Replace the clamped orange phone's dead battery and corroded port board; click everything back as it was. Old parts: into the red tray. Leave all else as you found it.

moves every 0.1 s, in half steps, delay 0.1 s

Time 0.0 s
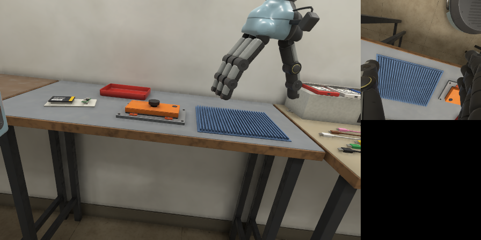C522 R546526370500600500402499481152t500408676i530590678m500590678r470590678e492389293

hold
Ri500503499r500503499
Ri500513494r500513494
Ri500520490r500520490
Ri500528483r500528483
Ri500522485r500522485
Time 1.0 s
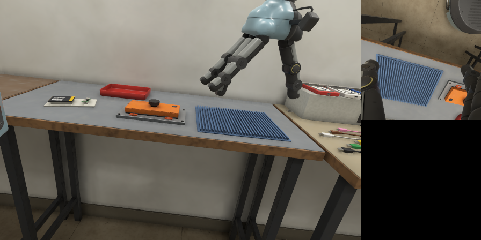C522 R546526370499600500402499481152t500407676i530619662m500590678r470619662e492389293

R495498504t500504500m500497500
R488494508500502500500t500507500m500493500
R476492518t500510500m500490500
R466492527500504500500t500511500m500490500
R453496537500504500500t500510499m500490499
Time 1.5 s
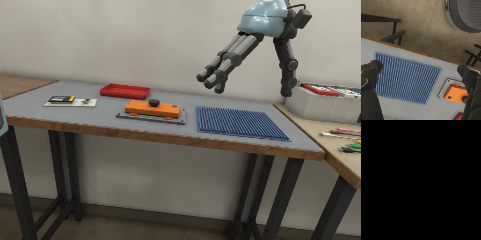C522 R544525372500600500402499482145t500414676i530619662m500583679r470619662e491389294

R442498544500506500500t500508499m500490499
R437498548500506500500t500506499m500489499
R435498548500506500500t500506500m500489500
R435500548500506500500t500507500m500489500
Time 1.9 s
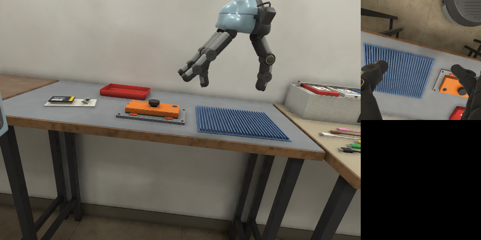C522 R531524381500600500401500486119t500425676i530619662m500568678r470619662e487387299

R433500549500506500500t500508500m500489500e487496525
R436500550500508500500t500508500m500489500e501504516
R436500550501506502500t500509500m500489500e503504516
R435500548501506502500t500509500m500488498e505506517
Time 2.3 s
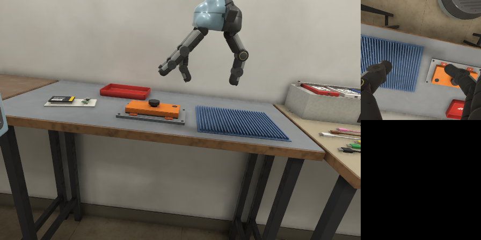C522 R518525391500600499400500491098t500433676i530619662m500555678r470619662e484386304

R433500549502506499500t500509500m500488493e507506517
R433500549502506499500t500509500m500488488
R436500550501506502500t500509500m500489485
R434500551501506502500t500509500m500491489
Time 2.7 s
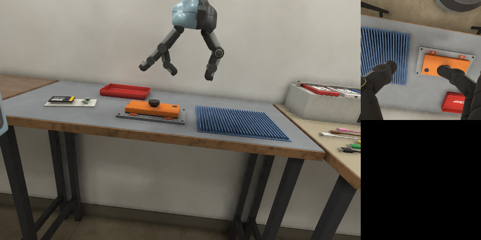C522 R505525400500600500400500495072t500443676i530619662m500539669r470619662e484387308

R436504550500508500500t500509496m500497494
R436514546500508500500t500510491m500498498
R440526545500506500500t500511486
R451540538501506502500t500511485
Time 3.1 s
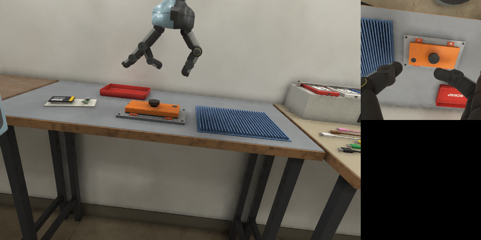C522 R493526409500600500400500500056t500453673i530619662m500533660r470619662e482387317

R462550528t500509492m500499500
R476550518502504499500t500503502i500504497m500493498r500504497
R488540510502504499500t500496504i500505495m500499500r500505495
R494526502t500499498i500505495r500505495
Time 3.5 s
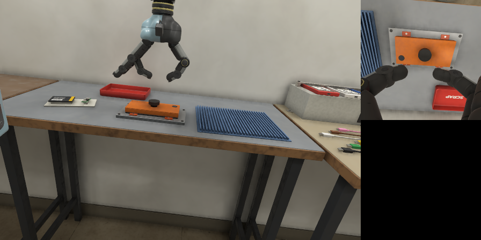C522 R485536415500600500400500504041t500464662i530621661m500529659r470621661e483391326

R500518500t500502495m500503501
R500512500t500503498i500501500m500496499r500501500
R500510500t500507498i500495504m500488495r500495504
R500506500t500501499i500501500m500501500r500501500
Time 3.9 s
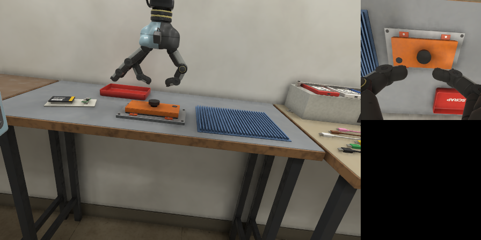C522 R485539415500600500400500505042t500465659i530624657m500530660r470624657e484393329

Rt500500499
hold
hold
hold
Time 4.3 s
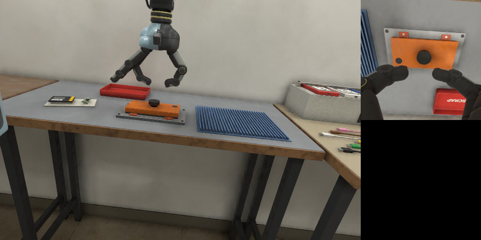C522 R485540415500600500400500505041t500466658i530625657m500531660r470625657e484393329

R491510498
R484522496500502500500
R484548496
R491564497498500499500
R498564499
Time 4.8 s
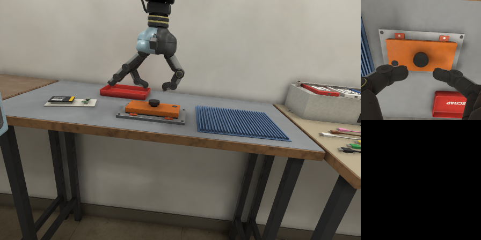C522 R482544415500600500400500506042t500466658i530625657m500531660r470625657e484395332

R500548500500500500500
R500530500
R499522498e512514507
R500514500e509510503
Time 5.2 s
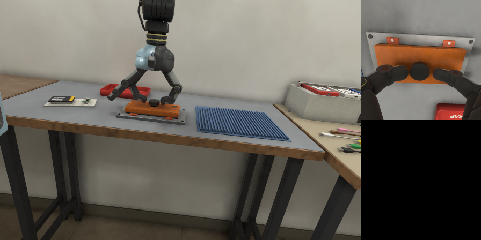C522 R482554415500600499400500506042t500466658i530625657m500531660r470625657e486400338

R502508499
hold
R500502500
R500502500
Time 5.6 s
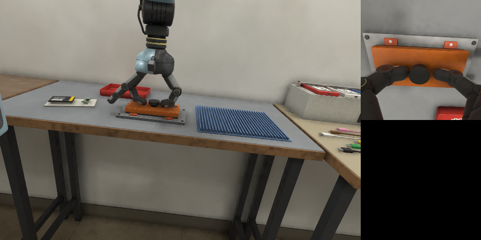C522 R482557415500600499400500506042t500466658i530625657m500531659r470625657e488401338

Rm500501501
hold
Rt500505500m500497501
Rt500509500m500494501
Rt500512500m500490501
Rt500499500m500488500
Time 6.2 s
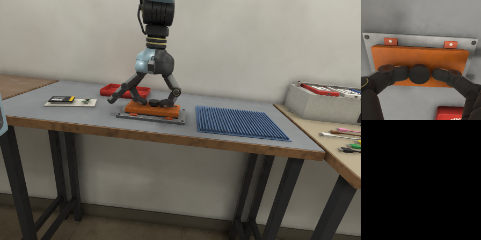C522 R482557415500600500400500506035t500470658i530625657m500528660r470625657e488401338

Rt500499499m500495500
Rt500508495i500496503m500486492r500496503
Rt500520490i500493506m500474484r500493506
Rt500527486i500493506m500465475r500493506
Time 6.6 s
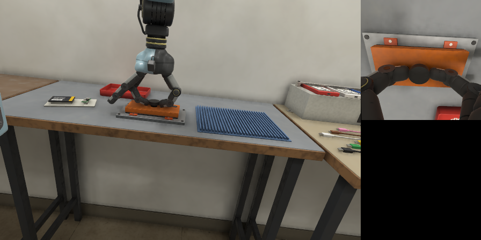C522 R482557415500600499400500506030t500470657i530623658m500523659r470623658e488401338

R500498500t500525487i500492506r500492506
R498492501t500526487i500492506m500464476r500492506
R498488501i500492506r500492506
R498486501t500526486i500492505r500492505
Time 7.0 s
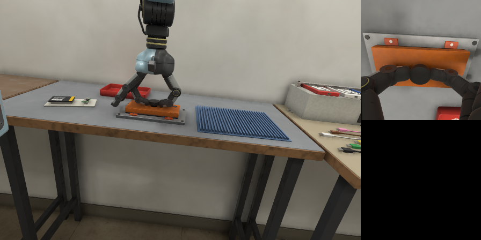C522 R482557415500600499400500506028t500472657i530615665m500523659r470615665e488401338

R498484501i500492505m500463475r500492505
R498482501i500492505r500492505
Ri500492505m500462474r500492505
R500496500i500492504r500492504
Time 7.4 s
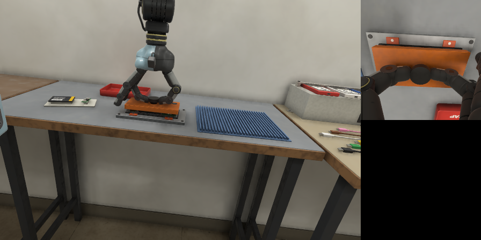C522 R482554415500600500400500506028t500472657i530605671m500524659r470605671e487400337

R498494501
hold
Ri500496501r500496501
hold
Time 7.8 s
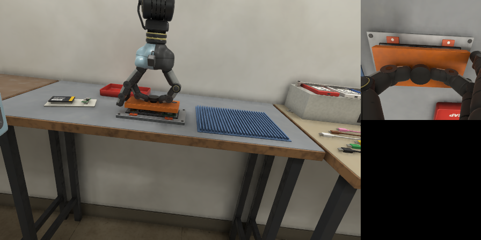C522 R482554415500600500400500506028t500472657i530597675m500524659r470597675e487399336

hold
R506488498t500523487i500499501m500464476r500499501
R518476499t500520489i500498501m500468480r500498501
R549476496t500517492i500495502m500472485r500495502
R581486493t500514494i500492503m500477489r500492503
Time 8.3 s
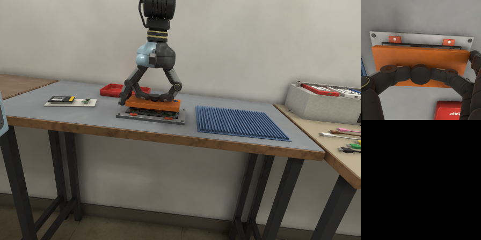C522 R483552415500600499400500506028t500472657i530594676m500524659r470594676e487399335

R606496491t500511496i500492503m500482492r500492503
R616498491t500507497i500494503m500488494r500494502
R617500492t500506498i500498501m500492496r500498501
R619500492t500505498i500501500m500493497r500501500
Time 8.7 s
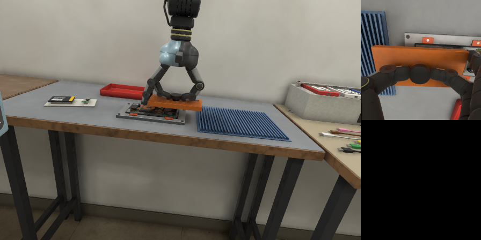C522 R499550414500600499400500506029t500471658i530591678m500524660r470590678e494402329

R619500492i500502499m500494497r500502499
R616502491t500505498i500502499m500494497r500502499
R614510491t500504499i500503499m500495498r500503499
R604520492i500504498r500504498
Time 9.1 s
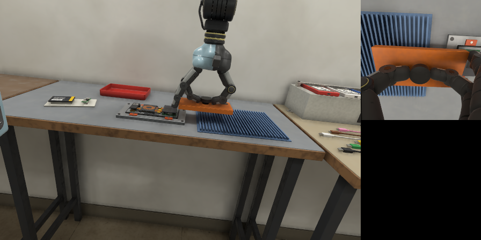C522 R526550412499600499400499506031t500470658i530593677m500525660r470592677e504408325

R575530494i500505498r500505498
R545536497i500505497r500506498
R521530500i500505497m500495498r500506498
R510520499i500505498r500504498
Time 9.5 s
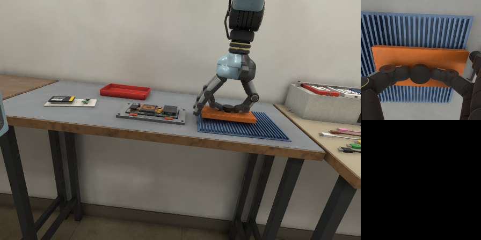C522 R541554411499600499400499506031t500470658i530597675m500525660r470597675e512416324

R506512498i500504498r500503498
R504506499i500503499
R504504501t500503499
R502504499i500502499r500502499
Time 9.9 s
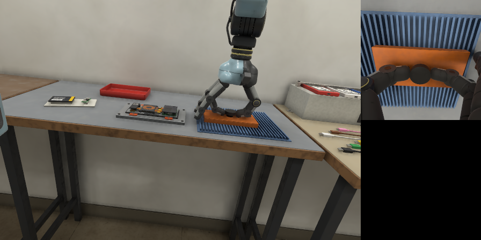C522 R544558411500600500400500506031t500470658i530603672m500525660r470603672e513418325

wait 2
Rt500502499m500497499
R498502501t500501500i500499500m500499500r500499500
Rt500499500m500501500
R500500500
R500498500t500498500m500501500
R500494500t500498500m500502500
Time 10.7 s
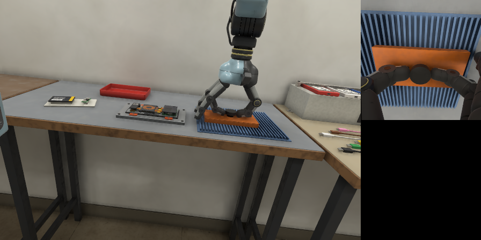C522 R544558411500600500400500506033t500470658i530603672m500526660r470603672e513418325

R498486501t500495500m500504500
R498476499m500504500
R499472498t500498500i500507496r500507496
R500474500i500514491m500502500r500512493
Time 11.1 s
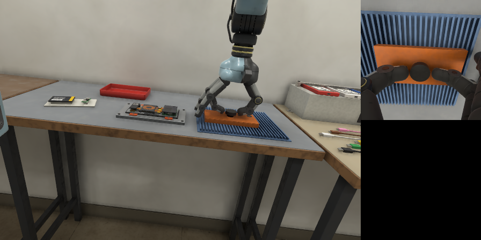C522 R544556411500600500400500506040t500466658i530603672m500530660r470603672e512417324

R500484500i500516489r500514491
Ri500513490r500513491
Ri500508494r500510492
Ri500505496
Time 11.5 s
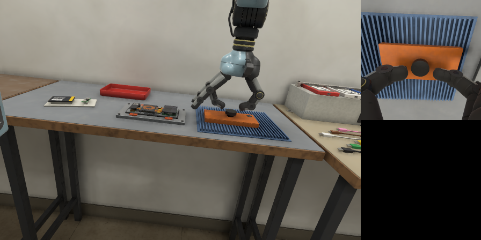C522 R544552411500600500400500506042t500466658i530619662m500532660r470618663e511415323

Ri500503498r500503497
R492496502t500505500i500502498m500497500
R478494502t500506500i500501499m500493500
R453492504t500506500m500490500
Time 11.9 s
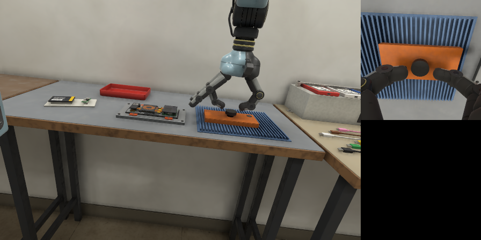C522 R544552411500600500400500506041t500466658i530624657m500531660r470621660e511415323

R428492503t500504500m500495500e476476503
R406494505t500503500m500495500
R393498507
R387500506t500503500
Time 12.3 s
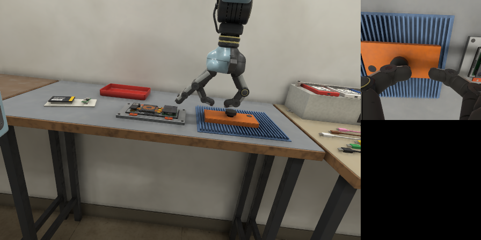C522 R531551412500600500400500506028t500472658i530624657m500523660r470621660e506410324

R385500507t500504500
R385498507t500499500
R385498507t500502498i500498502m500495498r500502498
R386500509t500501499i500501500m500500501r500503497
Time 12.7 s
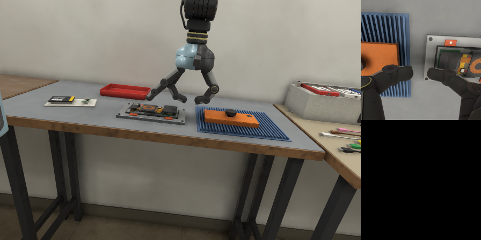C522 R508551413501600500400501506023t500475658i530624657m500521660r470621660e496403328

R385500507t500503499i500500501m500497499
R385500507t500502501i500501499m500502501r500505496
R385504505
R397512505i500501499
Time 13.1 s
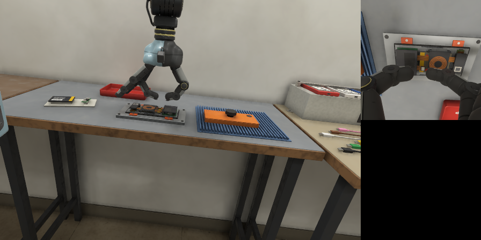C522 R485551414501600500400501506019t500476657i530624658m500519659r470621660e486398334

R416524504
R443530504
R473528502e507516523
R494522500e514514512
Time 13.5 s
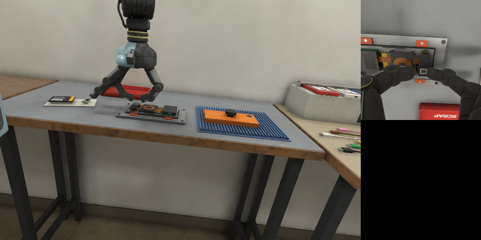C522 R469554415501600499400501506020t500477658i530625657m500520660r470625657e479397341

R502514499e511510507
R500508500e503506503
Re502502501
hold
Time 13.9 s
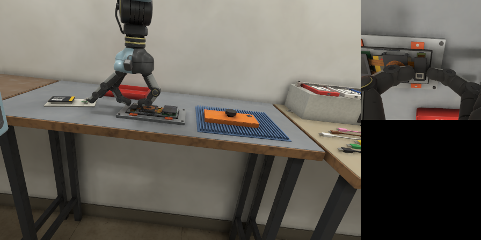C522 R467558415500600499400500506020t500477658i530625657m500520660r470625657e481399343

hold
hold
Rt500502500m500498500
Rt500505500m500495500
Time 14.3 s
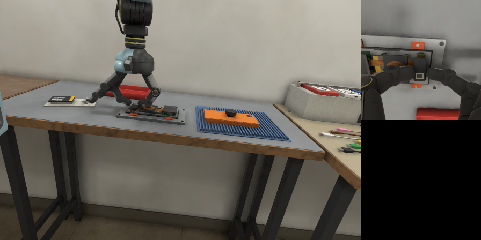C522 R467558415500600499400500506020t500477658i530625657m500520660r470625657e481399343

Rt500505500
Rt500505500m500495500
Rt500500499m500499500
Rt500506495i500496503m500488493r500497503
Rt500514491i500493506m500477485r500494506
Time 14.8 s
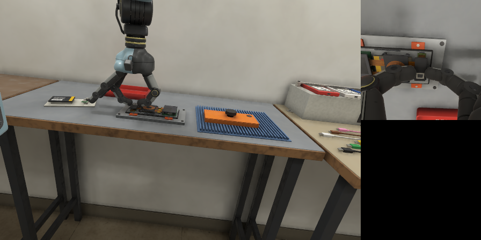C522 R467558415500600499400500506014t500480659i530625657m500517661r470625657e481399343

Rt500520487i500493506m500470478r500493506
Ri500492506r500492506
R500498500t500521487i500492506m500468478r500492506
R500496500i500492506r500492506
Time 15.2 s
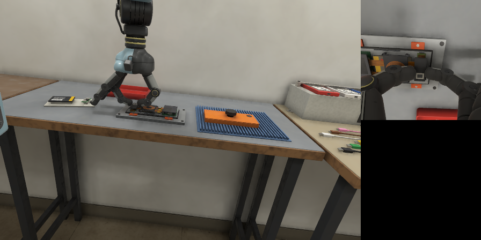C522 R467558415500600499400500506014t500480658i530617663m500517660r470618663e481399343

R500494500i500492505r500492505
Ri500492505r500492505
R500494500i500492505r500492505
R500492500i500492505r500492505
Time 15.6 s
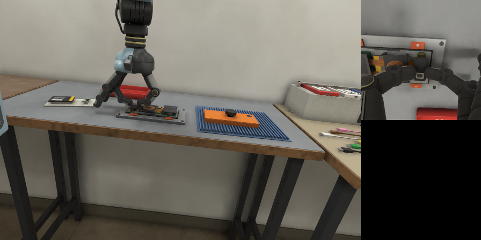C522 R467558415500600499400500506013t500480659i530607670m500517661r470608670e481399343

Ri500492504r500492504
R500492500
hold
Ri500497501m500468475r500496501
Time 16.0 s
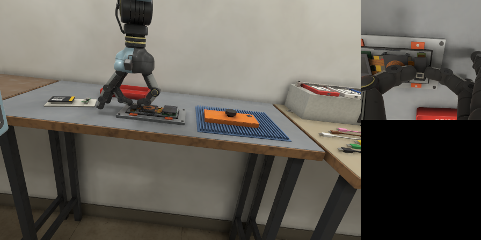C522 R467558415500600499400500506013t500480659i530599675m500516662r470599674e481399343

hold
hold
R499488502500498500500t500518488i500497501m500472480r500498501
R501476510500496500500t500514490i500496502m500477484r500496502
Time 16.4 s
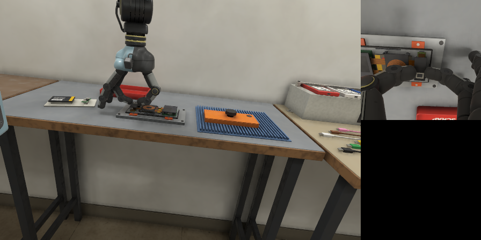C522 R467557415500600499400500506013t500480659i530595676m500516661r470594676e481398342

R509476537501488502500t500511493i500494502m500482489r500495503
R515488564499478502500t500507495i500495502m500488492r500495502
R522500589499470502500t500505496i500499501m500491494r500499500
R521508598498468501500t500504497i500502499m500493496r500502499
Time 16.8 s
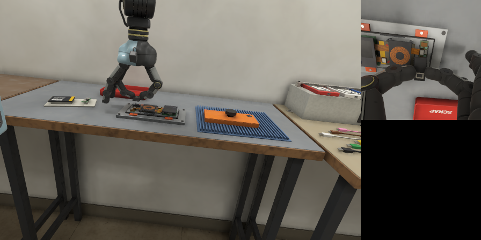C522 R469553421499600499400499498013t500479659i530590678m500516661r470590678e483400342

R519524586500468500500t500504498i500506498m500495497r500506497
R514542569501470502500t500503498i500509496m500496498r500510496
R510548541502478501500i500512494m500497498r500512494
R505540517502488499500t500502498i500513493r500513494
